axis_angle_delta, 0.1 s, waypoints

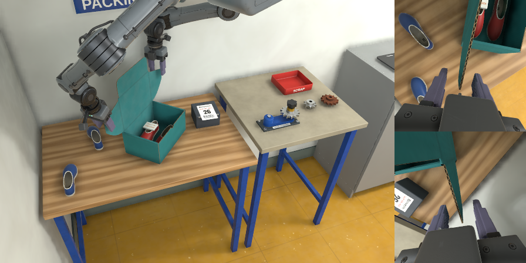R 444 39 246, -1 -1 -100, 96 29 -1, 47. L 322 437 227, 10 -33 -94, -96 -29 0, 47. Base. Camera -623 979 1083, 50 -57 -65, -75 -66 0

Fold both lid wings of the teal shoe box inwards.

right position: 0.0 0.0 -3.0; rotation: 0.75 -0.66 0.00 0.6; gripper: 1.8
left position: 0.0 -0.6 -1.4; rotation: 0.93 -0.29 -0.23 0.4; gripper: 1.8
base: 0.0 0.0 0.0
